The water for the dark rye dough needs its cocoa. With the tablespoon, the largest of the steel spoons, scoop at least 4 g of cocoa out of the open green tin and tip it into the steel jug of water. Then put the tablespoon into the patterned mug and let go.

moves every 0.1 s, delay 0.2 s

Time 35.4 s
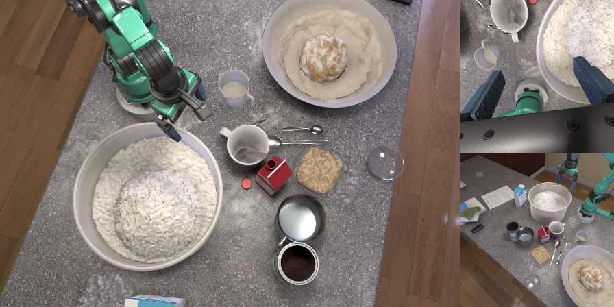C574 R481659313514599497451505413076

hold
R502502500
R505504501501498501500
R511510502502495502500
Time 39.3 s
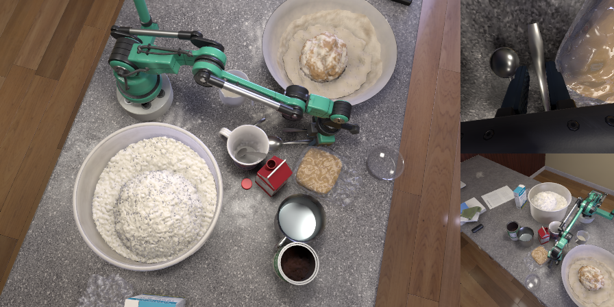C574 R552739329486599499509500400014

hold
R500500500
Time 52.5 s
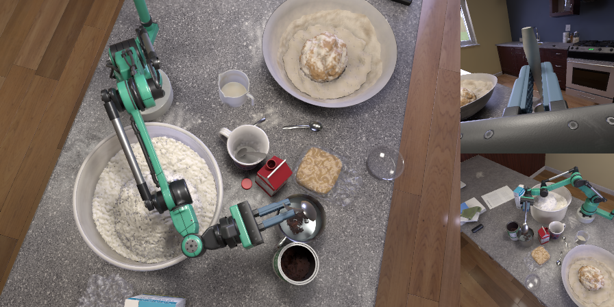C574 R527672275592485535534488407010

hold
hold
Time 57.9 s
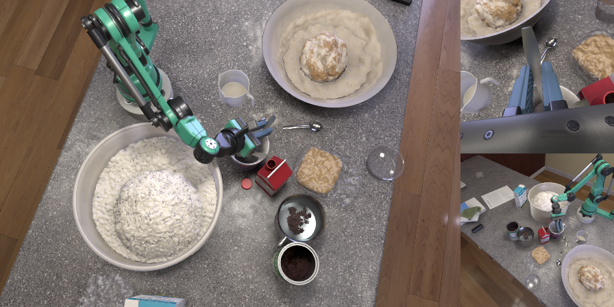C574 R520704325568556547558497419010

hold
R500500500500500500518
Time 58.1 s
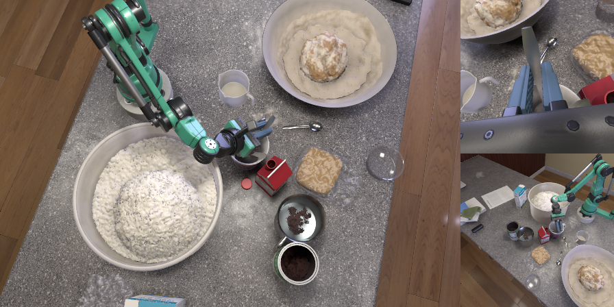C574 R520704325568556547558497419010

hold
hold
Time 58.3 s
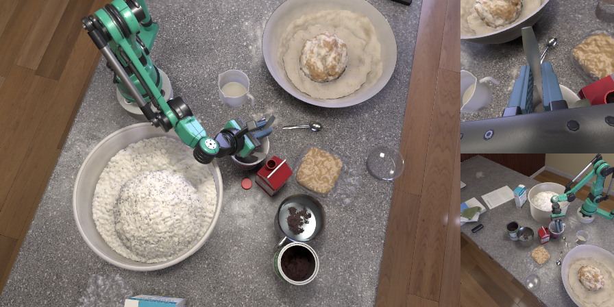C574 R520704325568556547558497419010

hold
hold
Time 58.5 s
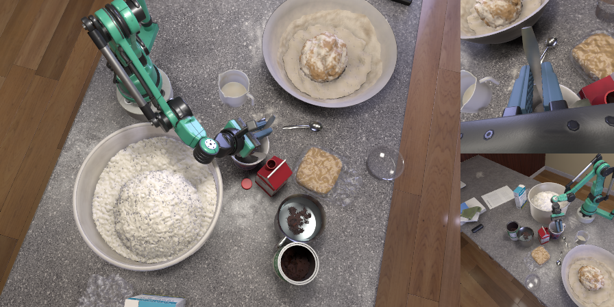C574 R520704325568556547558497419022

hold
R500500499
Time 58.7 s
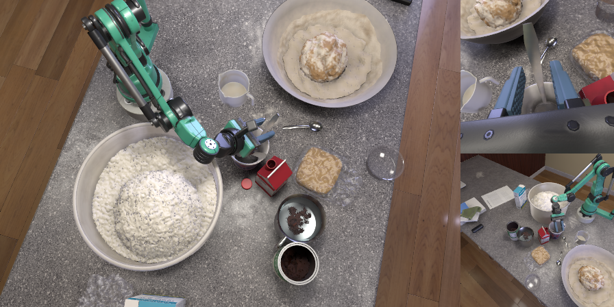C574 R520704325568556547558497419028

R499498498
R496495497
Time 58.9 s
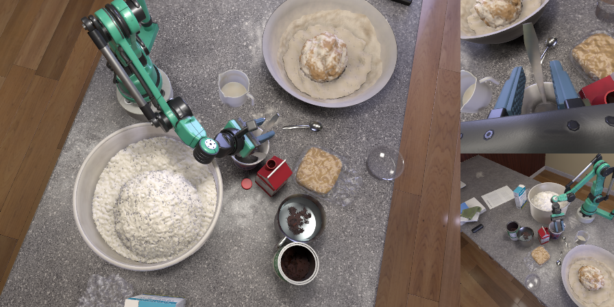C574 R520704325568556547558497419028

R492491495
R489486493
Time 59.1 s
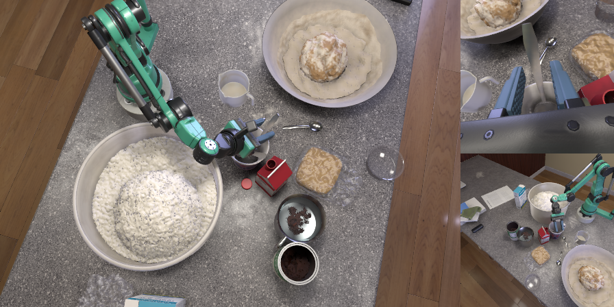C574 R519703324568556547558497419028

R489482492
R490479492
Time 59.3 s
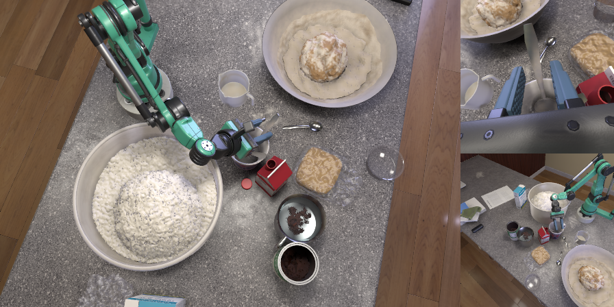C574 R517701323568556547558497419028

R491477494
R492474495500500500522
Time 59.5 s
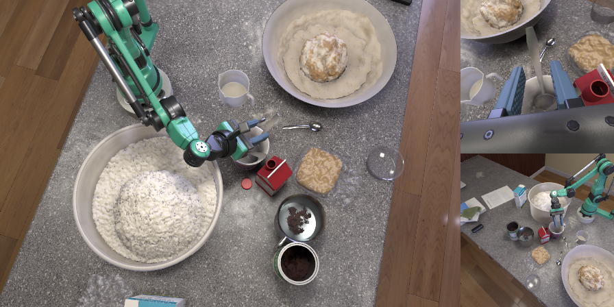C574 R515695321568556547558497419028

R494470497
R497469498
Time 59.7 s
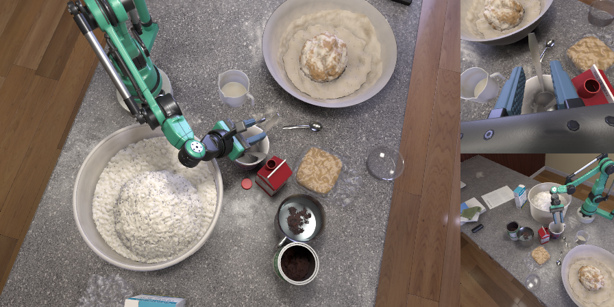C574 R513690320568557547558497419028

R499468500
R499474501
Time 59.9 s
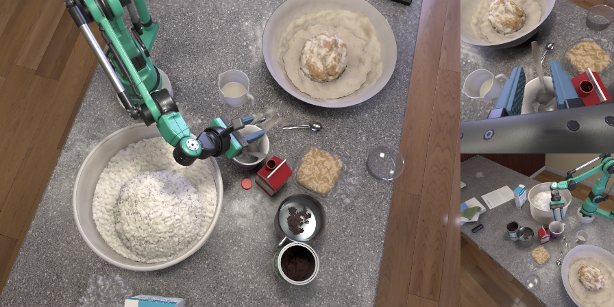C574 R513685320568557547558497419033

R500483501
R500491500
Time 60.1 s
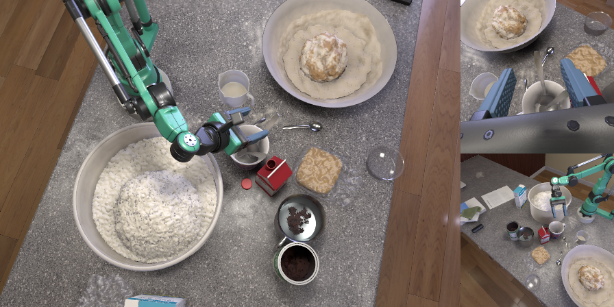C574 R512679320568557547558497419050

hold
hold
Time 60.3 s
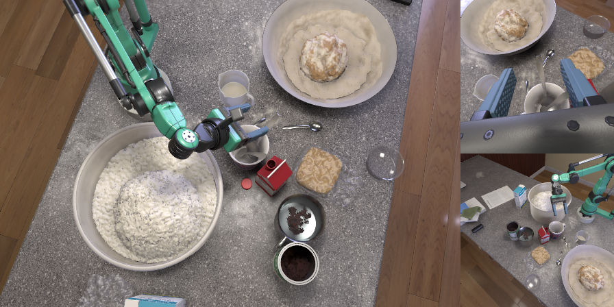C574 R512677320568557547558497419050

hold
hold
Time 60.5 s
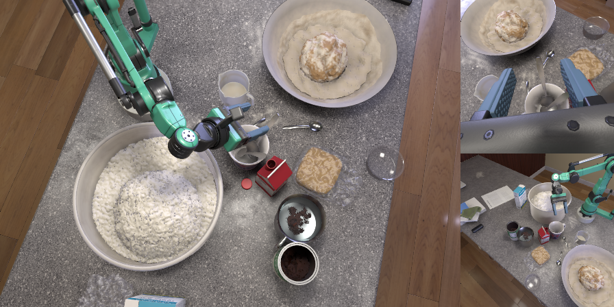C574 R512677320568556547558497419050

hold
hold
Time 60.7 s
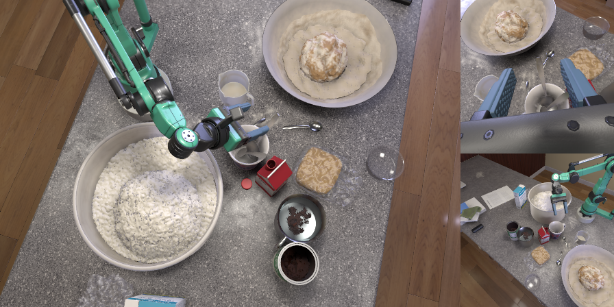C574 R512677320568556547558497419050

hold
hold
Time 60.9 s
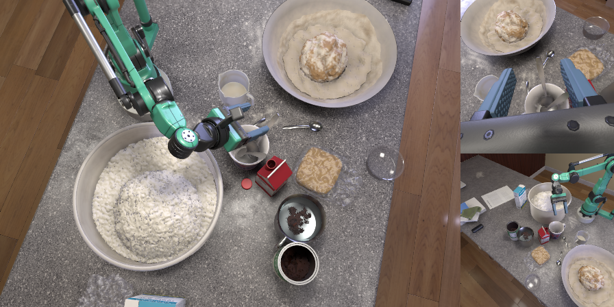C574 R512677320568556547558497419050

hold
hold
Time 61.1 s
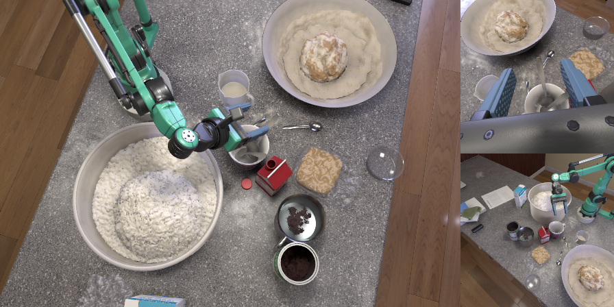C574 R512677320568556547558497419050

hold
hold
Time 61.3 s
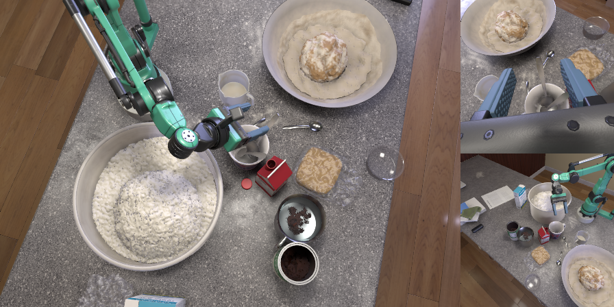C574 R512677320568556547558497419050

hold
hold
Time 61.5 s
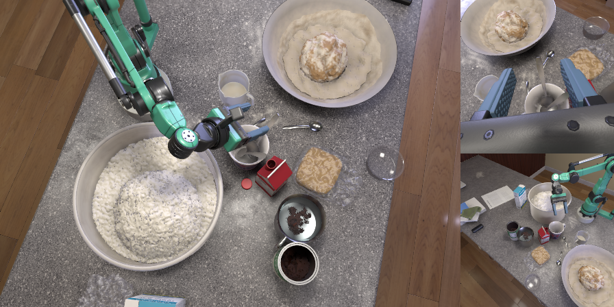C574 R512677320568556547558497419050

hold
hold
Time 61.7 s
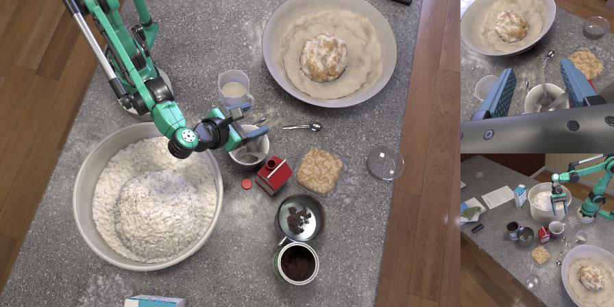C574 R512677320568556547558497419050

done
